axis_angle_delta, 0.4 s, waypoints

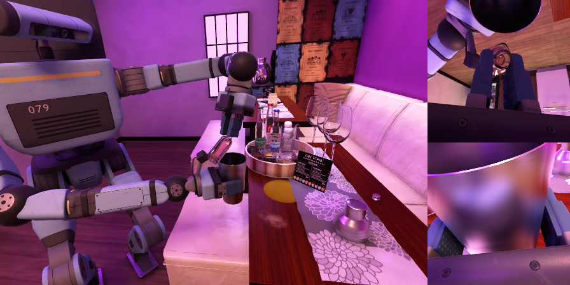R 615 353 866, 40 91 0, 91 -40 0, 75. L 615 342 1019, 4 -34 -94, 99 13 -1, 15. Camera 1031 -8 1207, -76 54 -37, 60 80 -6

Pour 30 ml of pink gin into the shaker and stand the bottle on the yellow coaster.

right position: 0.0 0.0 0.0; gripper: 6.5
left position: 0.4 -2.5 -1.3; rotation: -0.97 -0.21 0.10 4.2; gripper: 0.0
